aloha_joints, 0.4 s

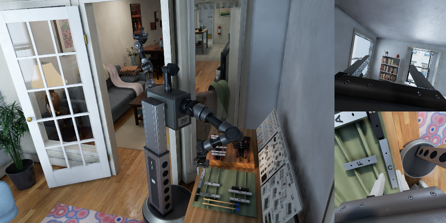R joints 15 81 -143 139 57 -42 22, -6 -419 73, 0 1 -100, -51 86 1, 32. L joints 125 50 -4 55 -60 80 139, 173 492 1026, -63 -71 33, -75 66 -3, 110. Torso joints 806. Base. Camera -1086 -1409 1241, 57 71 -40, 76 -64 -6
[2.180, 0.881, -0.073, 0.959, -1.040, 1.404, 2.429, 1.00, 0.256, 1.416, -2.493, 2.419, 0.989, -0.738, 0.389, 0.29, 0.806, 0.000, 0.000, 0.000]

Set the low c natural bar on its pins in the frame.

[2.179, 0.880, -0.067, 0.961, -1.044, 1.400, 2.428, 1.00, 0.235, 1.409, -2.465, 2.410, 0.986, -0.746, 0.396, 0.29, 0.806, 0.000, 0.000, 0.000]
